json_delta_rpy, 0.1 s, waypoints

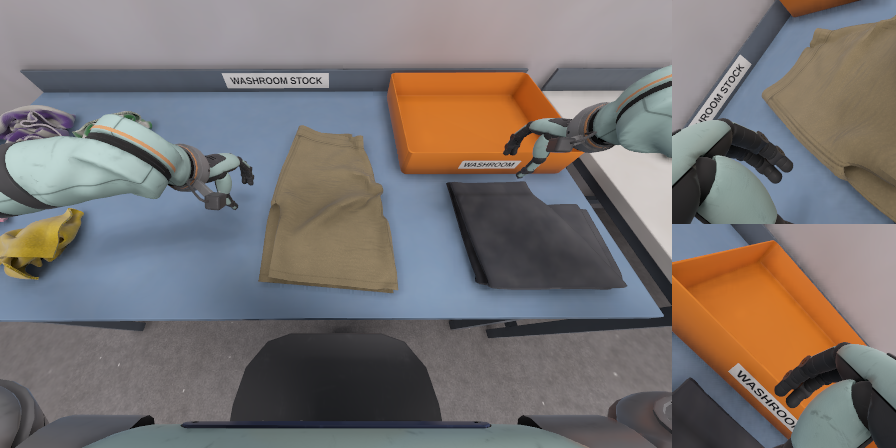R 505 -361 943, 0 0 -100, 100 -3 0, 48, tips 13 9 105, 18 69 106, 3 70 105. L 449 189 916, 0 0 -100, -97 25 0, 49, tips 13 -9 105, 18 -70 105, 3 -70 105. Base. Head 0 49. Camera 177 -1 1274, 49 0 -87, 0 -100 0

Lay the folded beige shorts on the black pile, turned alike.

{"right": {"position": {"x": -2.8, "y": 39.7, "z": -6.7}, "rotation": {"roll": 0.4, "pitch": -0.2, "yaw": 1.8}, "grip": 0.60, "thumb": {"thumb_x": 0.1, "thumb_y": -0.8, "thumb_z": 0.0}, "index": {"index_x": 0.0, "index_y": 0.2, "index_z": 0.0}, "middle": {"middle_x": 0.0, "middle_y": -0.3, "middle_z": 0.0}}, "left": {"position": {"x": 8.2, "y": -8.3, "z": -5.4}, "rotation": {"roll": -0.1, "pitch": -0.3, "yaw": -1.2}, "grip": 0.54, "thumb": {"thumb_x": -1.0, "thumb_y": 0.0, "thumb_z": 0.0}, "index": {"index_x": 0.0, "index_y": -1.0, "index_z": 0.0}, "middle": {"middle_x": 0.0, "middle_y": 0.1, "middle_z": 0.0}}}
